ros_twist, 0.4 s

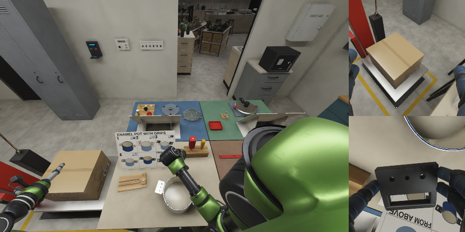R 398 -234 1051, 8 1 -100, -15 99 0, 74, tips 0 -45 145, 12 47 147, -12 47 147. L 562 366 1265, 82 22 -53, 26 -97 0, 126, tips 0 75 145, 12 -74 147, -12 -74 147. Base. Camera 103 -40 1848, 61 -35 -71, -50 -87 0

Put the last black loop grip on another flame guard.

right_twist: {linear: {x: -0.043, y: 0.211, z: 0.017}, angular: {x: -0.18, y: 0.12, z: 0.88}}
right_gripper: {position: 0.060}
right_thumb: {thumb_x: 0.000, thumb_y: 0.000, thumb_z: 0.000}
right_index: {index_x: 0.000, index_y: 0.000, index_z: 0.000}
right_middle: {middle_x: 0.000, middle_y: 0.000, middle_z: 0.000}
left_twist: {linear: {x: 0.001, y: 0.001, z: -0.001}, angular: {x: 0.00, y: 0.00, z: 0.00}}
left_gripper: {position: 0.126}
left_thumb: {thumb_x: 0.000, thumb_y: 0.000, thumb_z: 0.000}
left_index: {index_x: 0.000, index_y: 0.000, index_z: 0.000}
left_middle: {middle_x: 0.000, middle_y: 0.000, middle_z: 0.000}
cmd_vel: {linear: {x: 0.000, y: 0.000}, angular: {z: 0.000}}
